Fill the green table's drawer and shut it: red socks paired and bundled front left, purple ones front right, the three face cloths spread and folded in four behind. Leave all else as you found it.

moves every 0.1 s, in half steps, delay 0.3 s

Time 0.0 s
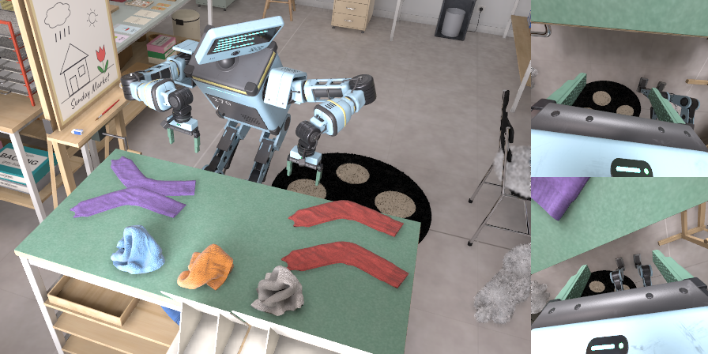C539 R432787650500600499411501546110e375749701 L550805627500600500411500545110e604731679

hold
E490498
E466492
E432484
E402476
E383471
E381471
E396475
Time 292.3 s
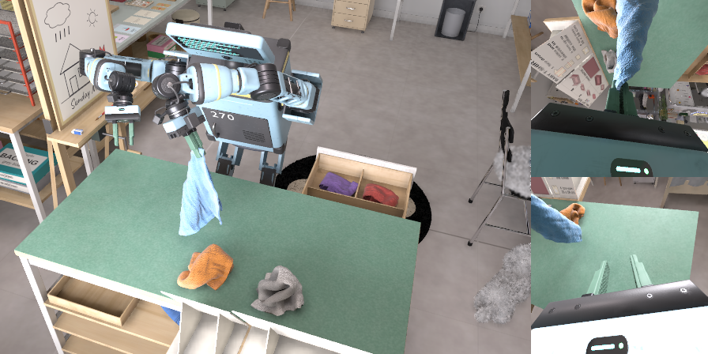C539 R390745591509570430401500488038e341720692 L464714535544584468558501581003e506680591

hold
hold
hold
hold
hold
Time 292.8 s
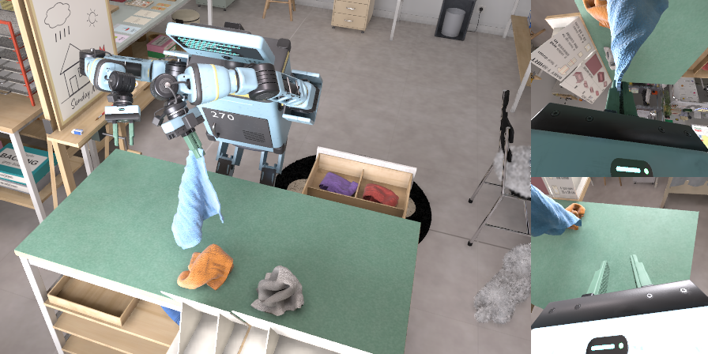C539 R390745591509570429401500488038e341720692 L464714535546581464560501580003e505680591

hold
hold
hold
hold
hold
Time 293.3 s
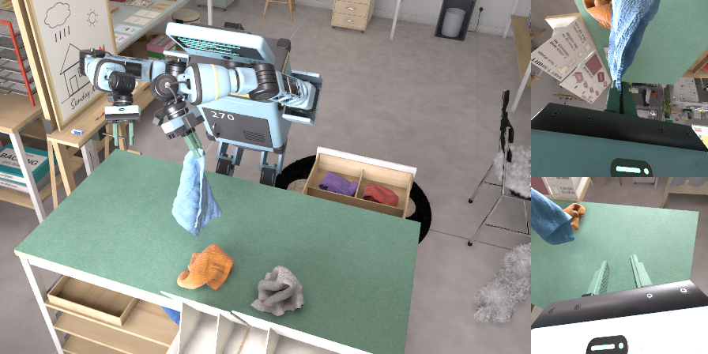C539 R390745591509570429401500488038e341720692 L464714535546581464560501580003e505680591

hold
hold
hold
hold
hold
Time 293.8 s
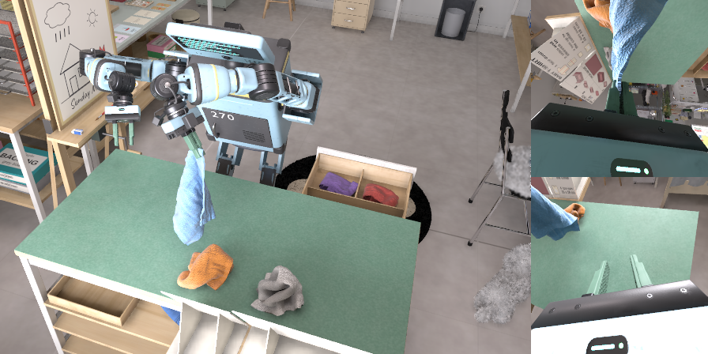C539 R390745591509570429401500488038e341720692 L464714535546581464560501580003e505680591

hold
hold
hold
hold
hold
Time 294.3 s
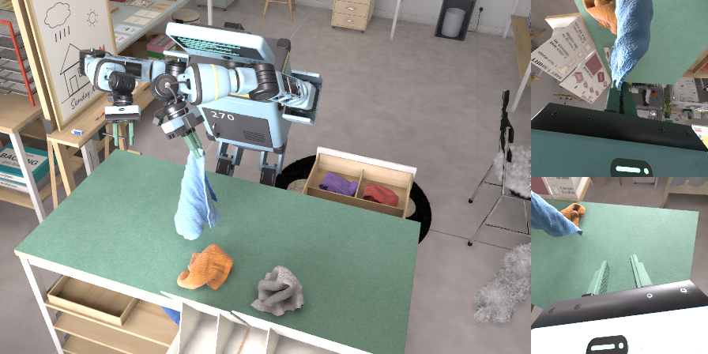C539 R390745591509570429401500488038e341720692 L464714535546581464560501580003e505680591

hold
hold
hold
hold
hold
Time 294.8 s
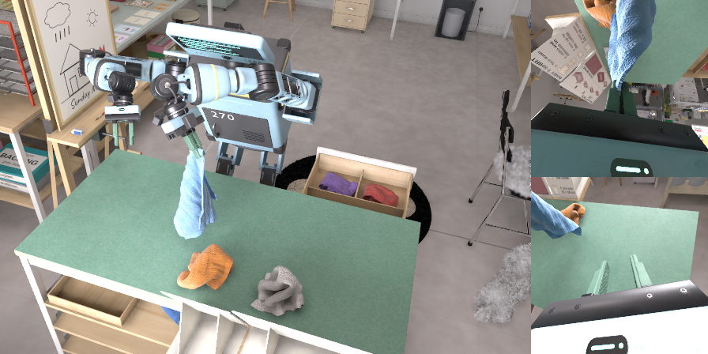C539 R390745591509570429401500488038e341720692 L464714535546581464560501580003e505680591

hold
hold
hold
hold
hold
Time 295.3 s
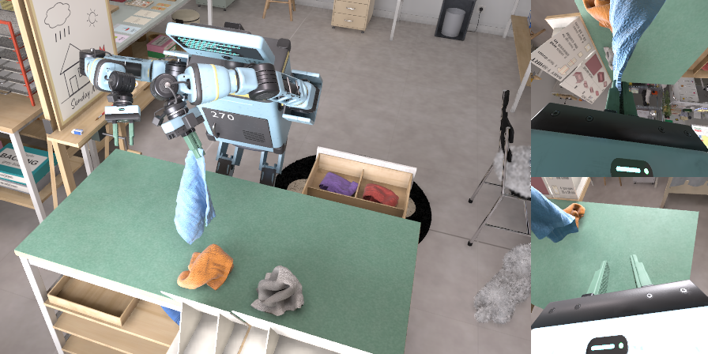C539 R390745591509570429401500488038e341720692 L464714535546581464560501580003e505680591

hold
hold
hold
hold
hold
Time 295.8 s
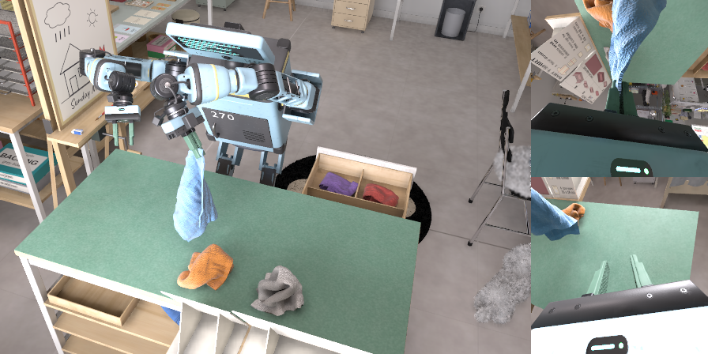C539 R390745591509570429401500488038e341720692 L464714535546581464560501580003e505680591

hold
hold
hold
hold
hold
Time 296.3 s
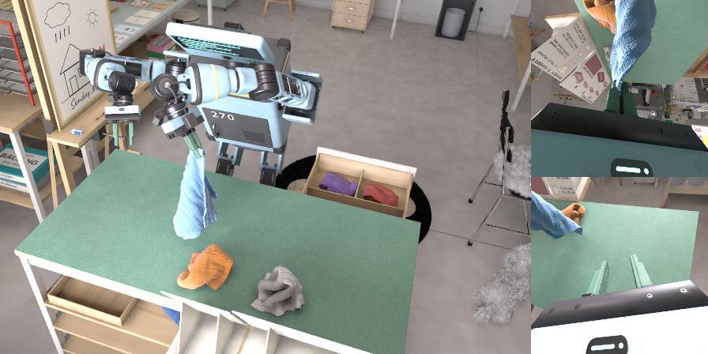C539 R390745591509570429401500488038e341720692 L464714535546581464560501580003e505680591

hold
hold
hold
hold
hold
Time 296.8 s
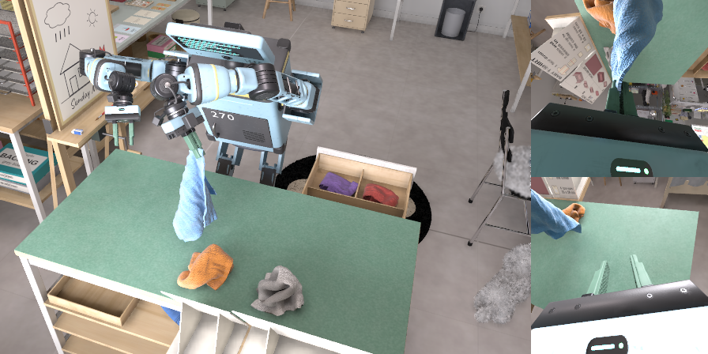C539 R390745591509570429401500488038e341720692 L464714535546581464560501580003e505680591

hold
hold
hold
hold
hold
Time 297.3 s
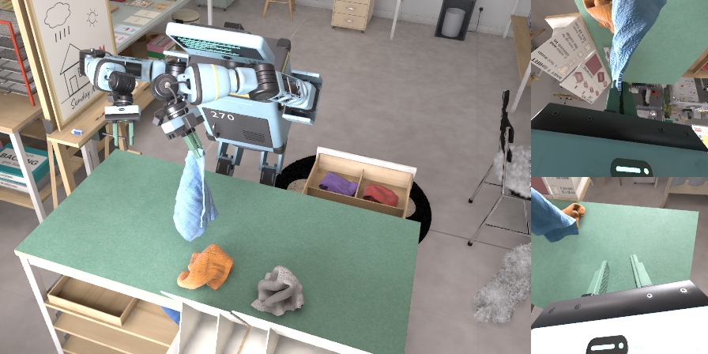C539 R390745591509570429401500488038e341720692 L464714535546581464560501580003e505680591

hold
hold
hold
hold
hold
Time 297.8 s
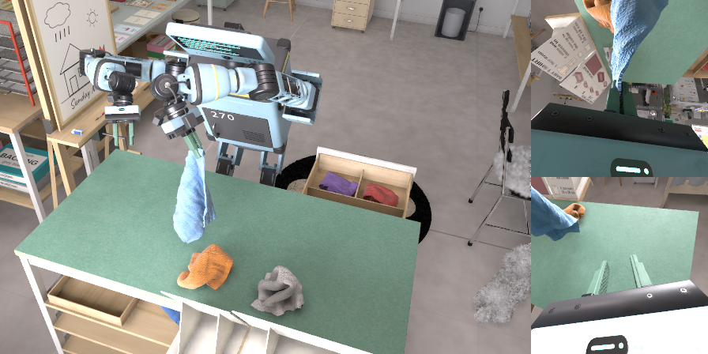C539 R390745591509570429401500488038e341720692 L464714535546581464560501580003e505680591

hold
hold
hold
hold
hold
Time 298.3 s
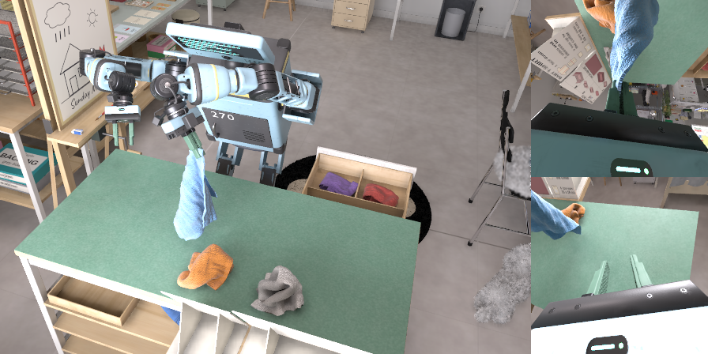C539 R390745591509570429401500488038e341720692 L464714535546581464560501580003e505680591

hold
hold
hold
hold
hold
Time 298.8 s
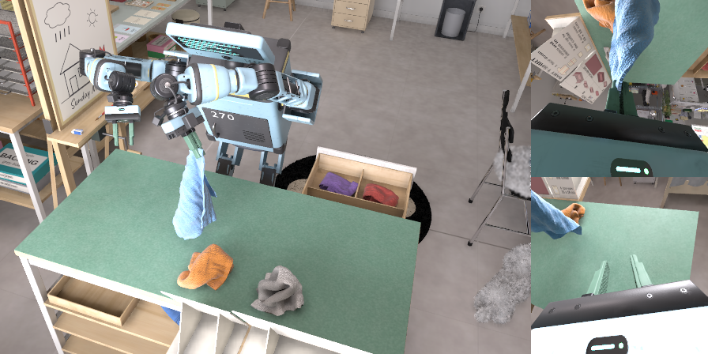C539 R390745591509570429401500488038e341720692 L464714535546581464560501580003e505680591

hold
hold
hold
hold
hold
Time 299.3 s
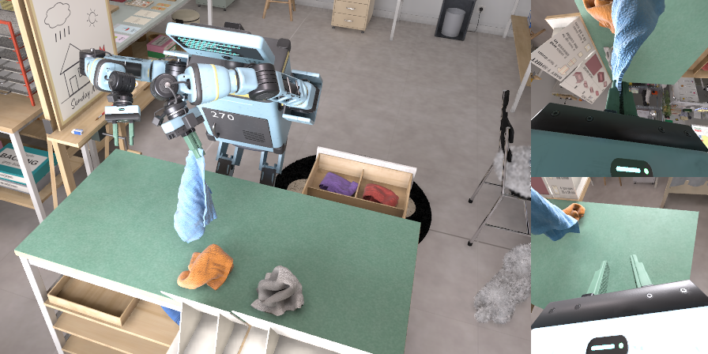C539 R390745591509570429401500488038e341720692 L464714535546581464560501580003e505680591

hold
hold
hold
hold
hold
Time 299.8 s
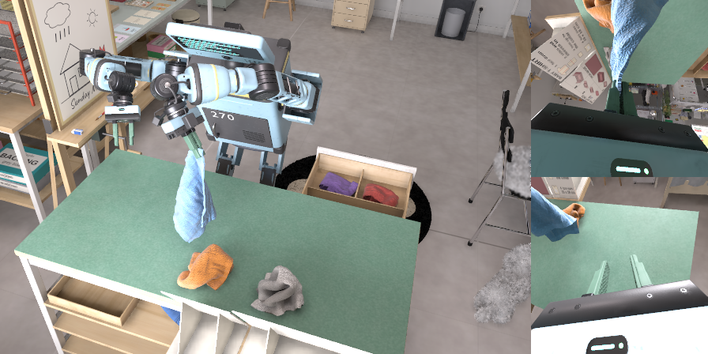C539 R390745591509570429401500488038e341720692 L464714535546581464560501580003e505680591

hold
hold
hold
hold
hold
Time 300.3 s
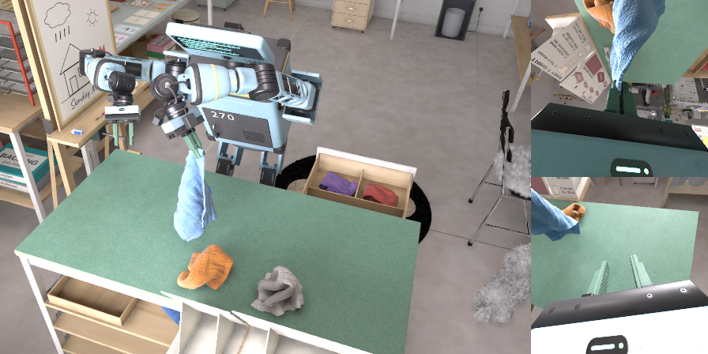C539 R390745591509570429401500488038e341720692 L464714535546581464560501580003e505680591

hold
hold
hold
hold
hold
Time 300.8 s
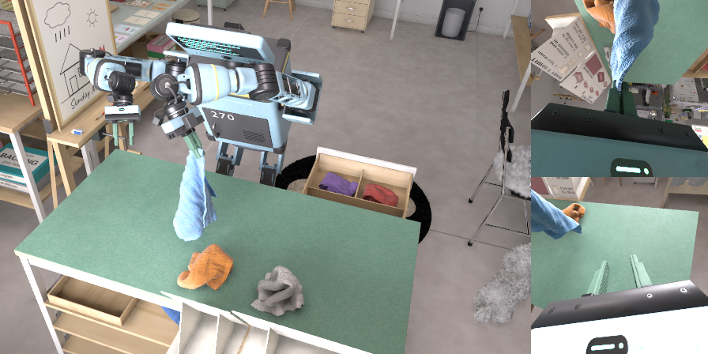C539 R390745591509570429401500488038e341720692 L464714535546581464560501580003e505680591

hold
hold
hold
hold
hold
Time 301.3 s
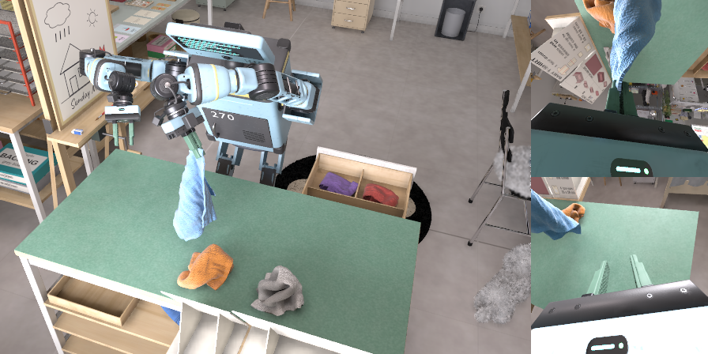C539 R390745591509570429401500488038e341720692 L464714535546581464560501580003e505680591

hold
hold
hold
hold
hold
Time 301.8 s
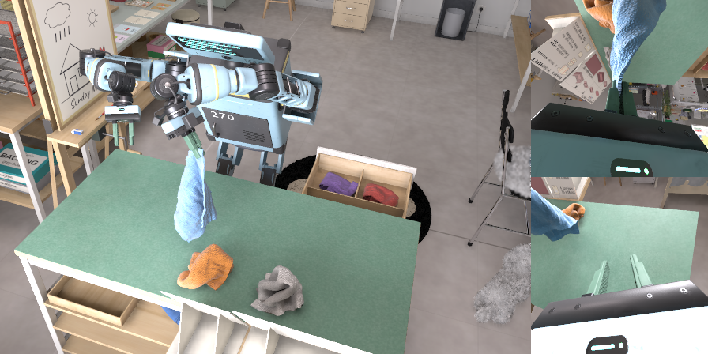C539 R390745591509570429401500488038e341720692 L464714535546581464560501580003e505680591

hold
hold
hold
hold
hold
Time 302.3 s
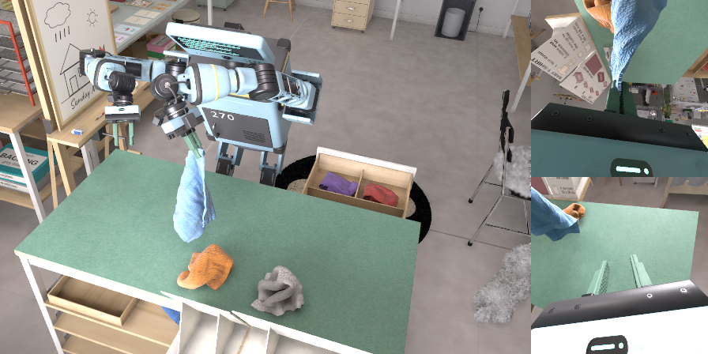C539 R390745591509570429401500488038e341720692 L464714535546581464560501580003e505680591

hold
hold
hold
hold
hold
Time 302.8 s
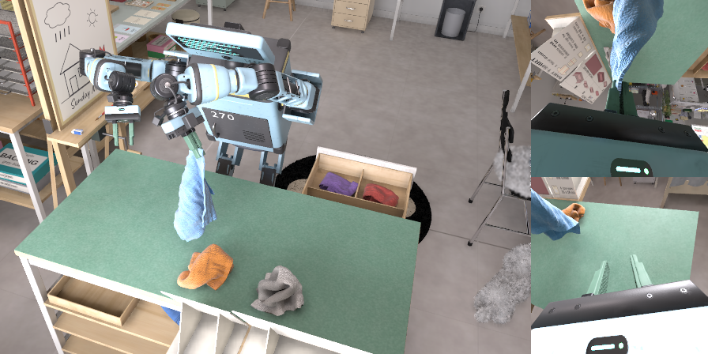C539 R390745591509570429401500488038e341720692 L464714535546581464560501580003e505680591

hold
hold
L502500506499504498500
L504500513499510498500
L507500519498516499500
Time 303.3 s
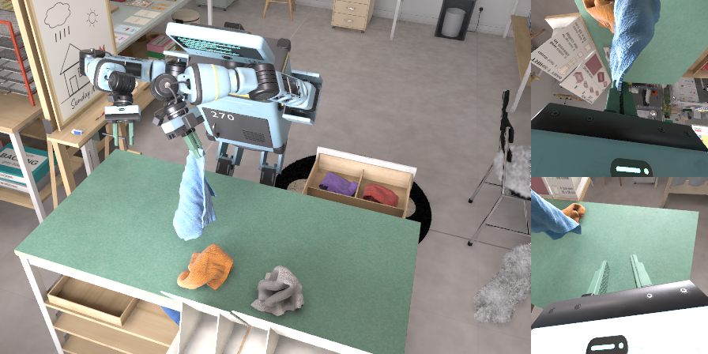C539 R390745591509570429401500488038e341720692 L464714535546581464560501580003e505680591

L509498524498518499500e542466502
L510500526498520499500e539466505
L509500524498522499500
L507502523499522496500
L506500521499520496500
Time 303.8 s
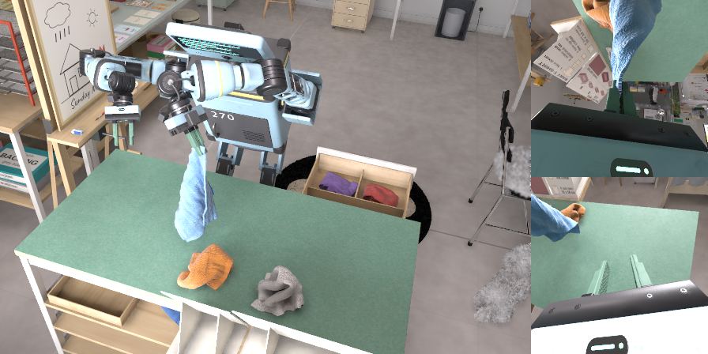C539 R390745591509570429401500488038e341720692 L465714538544580459567501574003e512675591

L506502521498520499500
L506502519498520499500
L507502517499522496500
L504504515499520496500
L504510515498518499500
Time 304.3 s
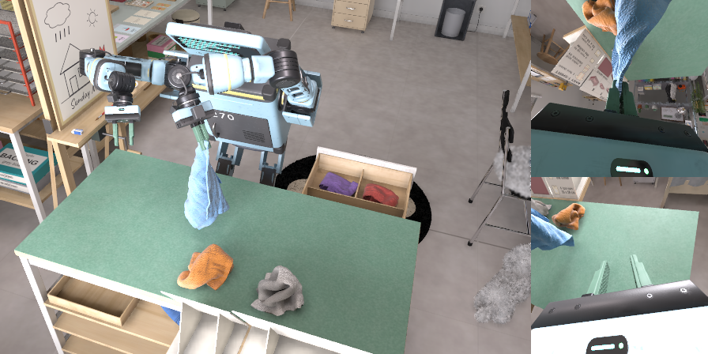C539 R390745591509570430401500488038e341720692 L467714545537578450580500560003e522669592

L504516515498514499500
L504526513498514499500e522514481
L503536512498514501500
L505544509498512501500
L503546512498512499500e513520480
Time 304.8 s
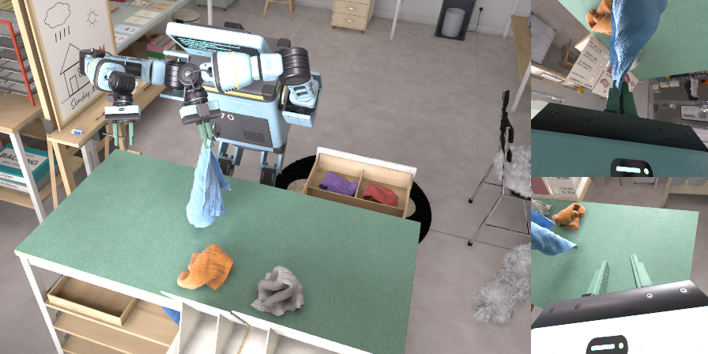C539 R390745591509570429401500488038e341720692 L469716550528576441590500543003e529667591

L503540510499510498500e510526476
L501530504500508500500e507522479
L501516502e505512488
L501504502500502500500
hold
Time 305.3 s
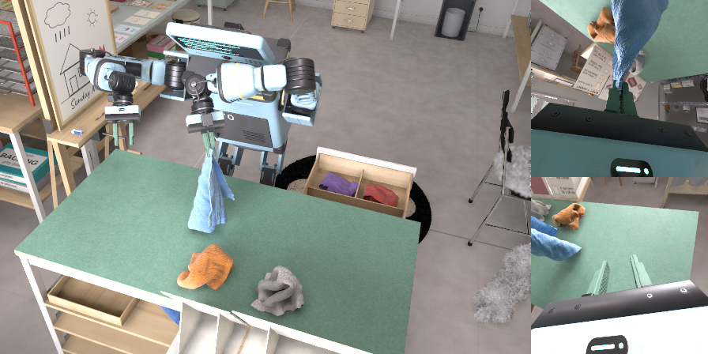C539 R390745592509570429401500488038e341720692 L469727553522575437594500533003e533673585

hold
hold
hold
hold
hold
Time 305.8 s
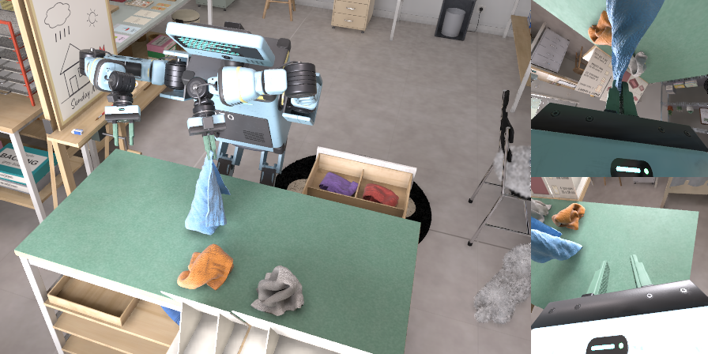C539 R390745592509570429401500488038e341720692 L470730553520575436595500530003e533674584

hold
hold
hold
hold
hold
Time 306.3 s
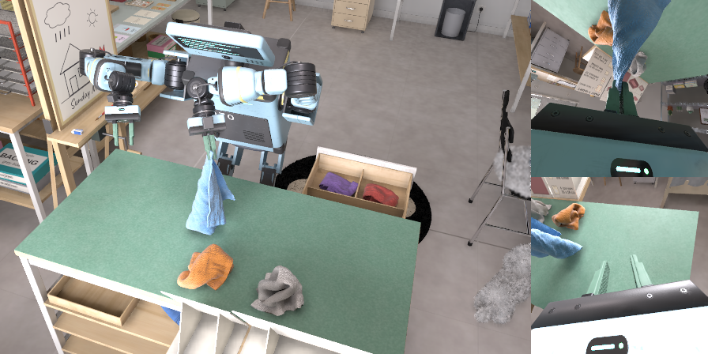C539 R390745591509570429401500488038e341720692 L470730553520575436595500530003e533674584

hold
hold
hold
hold
hold
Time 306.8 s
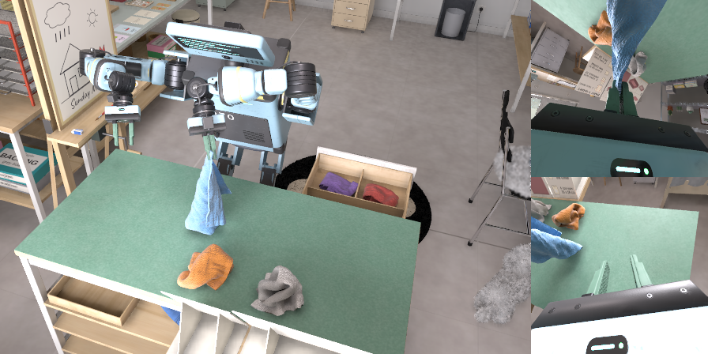C539 R390745591509570429401500488038e341720692 L470730553520575436595500530003e533674584

hold
hold
hold
hold
hold
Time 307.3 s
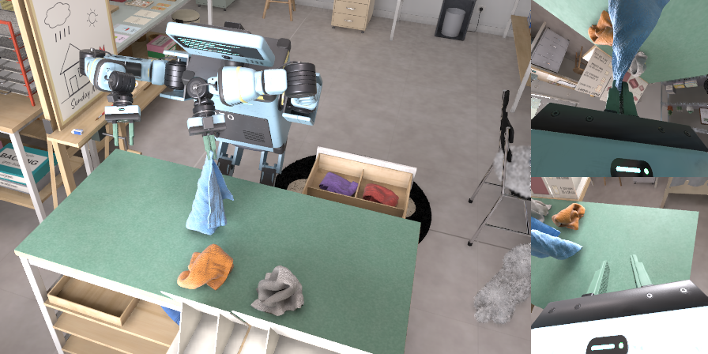C539 R390745591509570429401500488038e341720692 L470730553520575436595500530003e533674584

hold
hold
hold
hold
hold
